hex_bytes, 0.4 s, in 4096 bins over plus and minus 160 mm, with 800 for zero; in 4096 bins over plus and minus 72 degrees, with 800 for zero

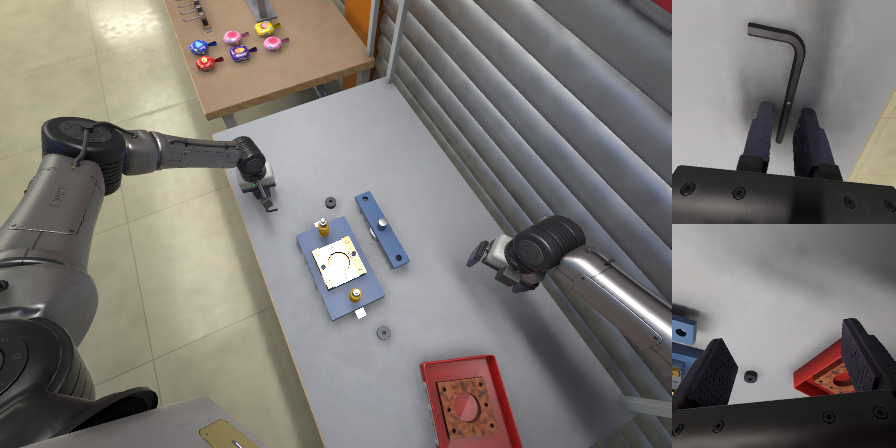R 346 630 170, 0 100 0, 84 0 -54, 94. L -223 783 458, 0 100 0, -97 0 -26, 22. Base. Head 33 66. Camera 799, 0 91 41, 100 0 0

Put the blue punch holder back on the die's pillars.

80080080080080080001087675B6108027FE786941800800800800800
